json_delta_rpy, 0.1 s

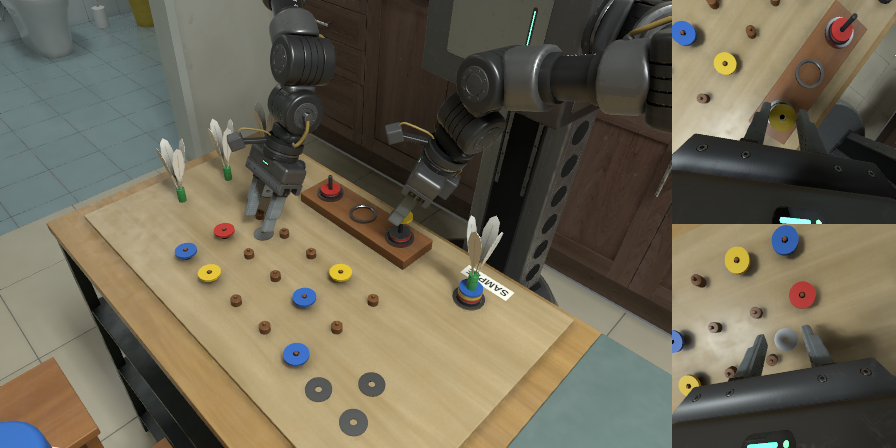R 633 -62 51, 42 0 -91, 0 -100 0, 50. L 456 116 95, 21 -37 -91, -86 -50 0, 37. Base. Camera 969 605 648, -47 -61 -64, -80 61 0

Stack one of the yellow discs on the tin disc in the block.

{"right": {"position": {"x": 0.1, "y": 0.7, "z": -2.1}}, "left": {"position": {"x": 0.0, "y": 0.0, "z": -2.1}, "grip": 0.29}}
